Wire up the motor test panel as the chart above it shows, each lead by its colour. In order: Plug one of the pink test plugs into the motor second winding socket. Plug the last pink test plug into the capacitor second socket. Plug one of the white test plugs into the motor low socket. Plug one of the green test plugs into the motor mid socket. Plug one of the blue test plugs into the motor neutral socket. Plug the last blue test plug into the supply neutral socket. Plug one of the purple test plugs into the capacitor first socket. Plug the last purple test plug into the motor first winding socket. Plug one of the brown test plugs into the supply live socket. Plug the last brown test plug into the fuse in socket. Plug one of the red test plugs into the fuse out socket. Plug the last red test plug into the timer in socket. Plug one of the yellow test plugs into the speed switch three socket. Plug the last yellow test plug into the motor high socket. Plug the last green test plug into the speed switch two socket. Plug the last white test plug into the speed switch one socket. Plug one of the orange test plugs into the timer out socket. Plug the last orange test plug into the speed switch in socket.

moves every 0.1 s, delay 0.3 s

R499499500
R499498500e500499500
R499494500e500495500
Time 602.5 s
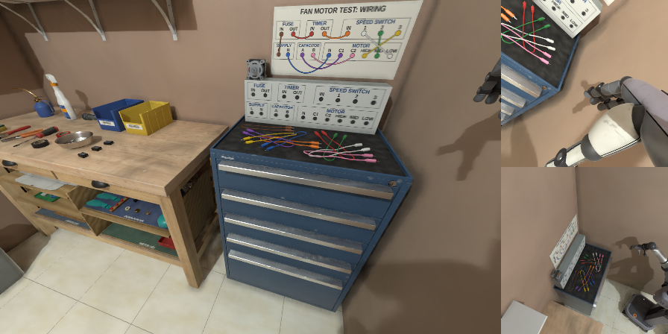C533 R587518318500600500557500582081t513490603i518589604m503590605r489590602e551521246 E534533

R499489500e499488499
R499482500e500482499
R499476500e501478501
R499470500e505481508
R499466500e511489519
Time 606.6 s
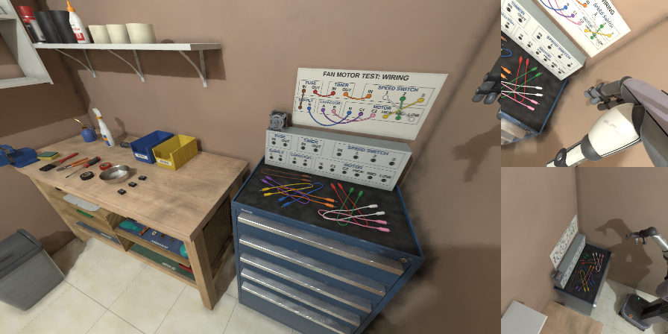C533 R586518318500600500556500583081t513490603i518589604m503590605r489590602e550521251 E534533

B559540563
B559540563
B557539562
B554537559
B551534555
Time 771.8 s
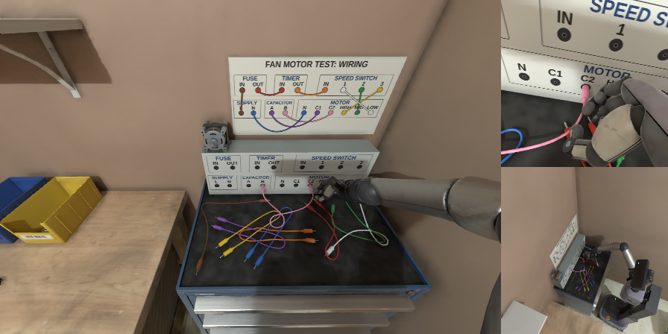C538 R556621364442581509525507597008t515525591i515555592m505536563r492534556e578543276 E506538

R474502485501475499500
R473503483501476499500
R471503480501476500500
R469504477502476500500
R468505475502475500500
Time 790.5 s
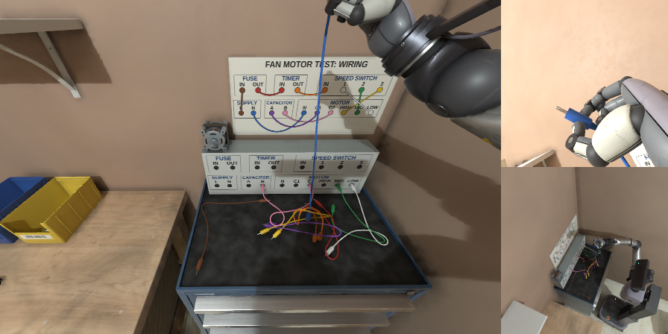C538 R522492329402483509517448584001t514529590i516547591m505538553r492536547e597544250 E506538

hold
hold
hold
hold
hold
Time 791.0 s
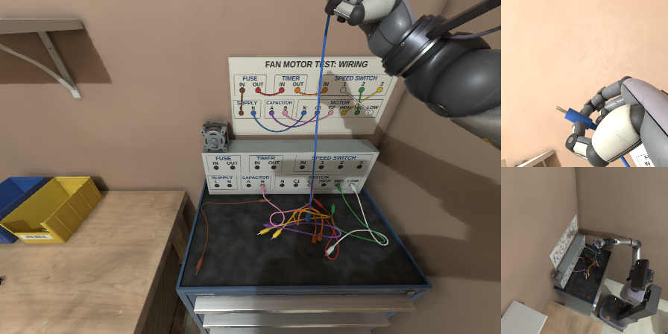C538 R522492329402483509517448584001t514529590i516547591m505538553r492536547e597544250 E506538

hold
hold
hold
hold
hold
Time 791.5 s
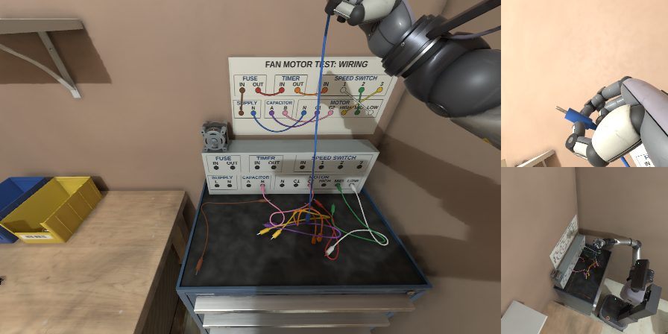C538 R522492329402483509517448584001t514529590i516547591m505538553r492536547e597544250 E506538

hold
hold
hold
hold
hold
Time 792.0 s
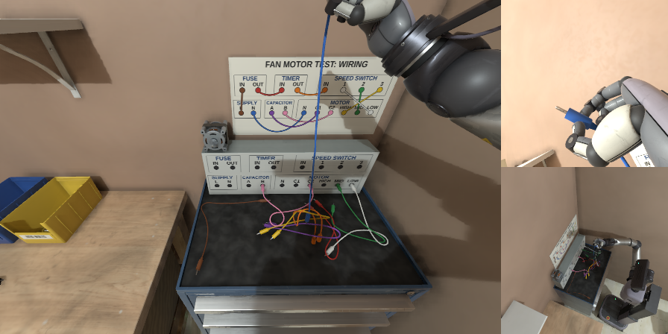C538 R522492329402483509517448584001t514529590i516547591m505538553r492536547e597544250 E506538

hold
hold
hold
hold
R499486502499498501500
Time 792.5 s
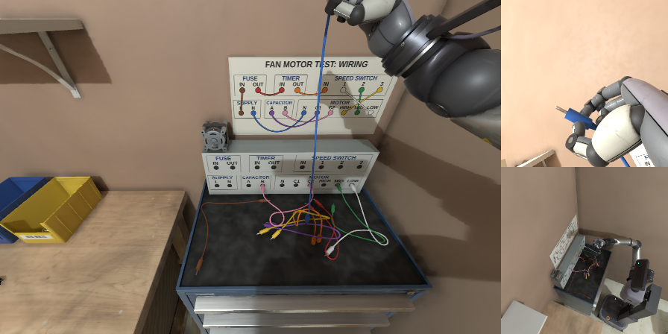C538 R522492329402483509517448584001t514529590i516547591m505538553r492536547e597544250 E506538

R499473505499495501500
R499460507504494501500
R498455508510494501500
R498454507514495503500
R498455507512496503500
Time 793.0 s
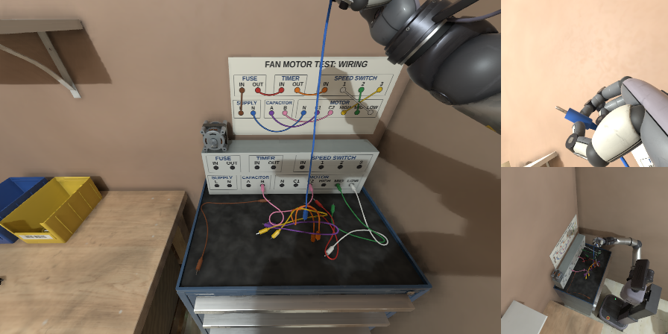C538 R522485330402482505513448585001t514529590i516547591m505538553r492536547e593538250 E506538

R499459504505497503500
R499465502497497502500
R498476499495498502500
hold
hold
